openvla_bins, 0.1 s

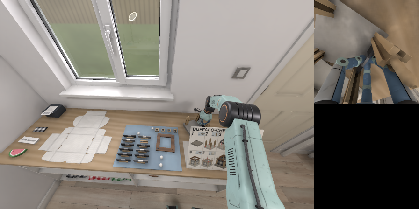R 385 164 900, 1 73 68, 93 -26 26, 0, tips 0 -11 145, 4 4 145, -5 4 145. Base. Camera 790, 0 -73 -69

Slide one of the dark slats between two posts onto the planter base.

128 128 128 128 128 128 90 128 128 128 128 128 128 128 128 128 128 128 128
